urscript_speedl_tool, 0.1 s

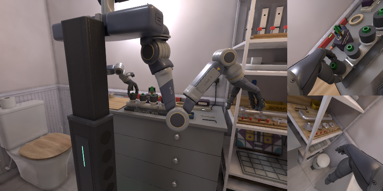R 424 200 603, -1 100 0, 100 1 2, 96, tips 15 -12 123, 21 106 124, 4 106 125, -13 107 122, -28 104 102. L -86 266 1122, 1 100 0, -63 0 -77, 58, tips 15 -10 124, 23 -83 126, 6 -84 126, -10 -40 66, -21 -39 60. Base. Camera 388, 0 24 97, 100 1 0

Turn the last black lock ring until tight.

speedl(in_tool([0.001, 0.004, 0.002, 0.00, 0.00, 0.00]), a=5) # right
rq_move(0) # right
set_thumb([0.000, 0.000, 0.000]) # right
set_index([0.000, 0.000, 0.000]) # right
set_middle([0.000, 0.000, 0.000]) # right
set_ring([0.000, 0.000, 0.000]) # right
set_little([0.000, 0.000, 0.000]) # right
speedl(in_tool([0.002, 0.000, 0.003, 0.05, -0.05, -1.89]), a=5) # left
rq_move(98) # left
set_thumb([0.000, 0.000, 0.000]) # left
set_index([0.000, 0.000, 0.000]) # left
set_middle([0.000, 0.000, 0.000]) # left
set_ring([0.000, 0.000, 0.000]) # left
set_little([0.000, 0.000, 0.000]) # left
set_base([0.000, 0.000, 0.00])
